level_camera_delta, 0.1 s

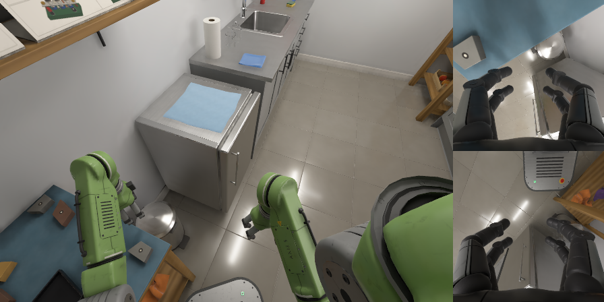R 116 669 210, 0 100 0, -96 0 -28, 60, tips 18 -38 146, 18 38 147, -18 38 147, -18 -38 147. L -323 660 271, -1 100 3, -57 -3 82, 55, tips 19 35 147, 18 -35 146, -18 -35 146, -18 35 147. Base. Camera 734, 0 79 62, 100 0 0

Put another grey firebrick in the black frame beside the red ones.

R500500500500500500499t500500500i500499500m500499500r500501500 L438499506502489502501t500500500i500500500m500500500r500500500 B500500500
